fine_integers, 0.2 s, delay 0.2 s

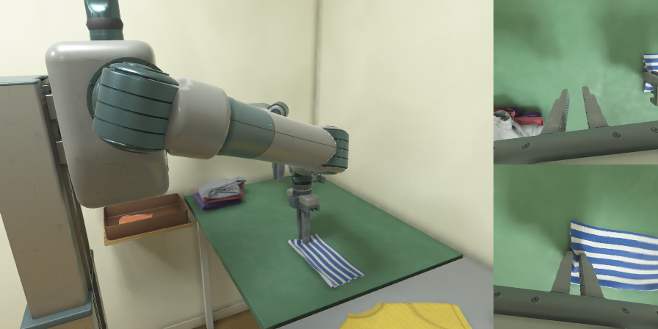R 588 112 794, 0 -11 -99, 0 -99 11, 14. L 614 346 932, 0 0 -100, 0 -100 0, 27. Base. Camera 33 -731 1414, 36 87 -33, 92 -39 -3
58799,11190,79391,30338,19,-19,1381,61378,34585,93198,31370,42,37,2697,0,0,0

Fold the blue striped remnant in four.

58815,10682,79269,30156,17,10,0,61395,34583,93187,31368,41,34,2697,-2,-8,-4
